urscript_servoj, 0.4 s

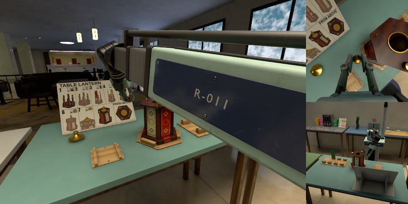R joints -11 100 71 71 -27 -77 51, 733 36 214, 45 -36 -82, -62 -78 0, 24. Torso joints 663. Camera 102 209 365, 87 -42 -26, -43 -90 -2
servoj([-0.1984, 1.7502, 0.071, 0.071, -0.4655, -1.3489, 0.8820])
rq_move(191)
set_torso([0.663])

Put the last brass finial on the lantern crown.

servoj([-0.0812, 1.7183, 0.045, 0.045, -0.5827, -0.9949, 0.7585])
rq_move(215)
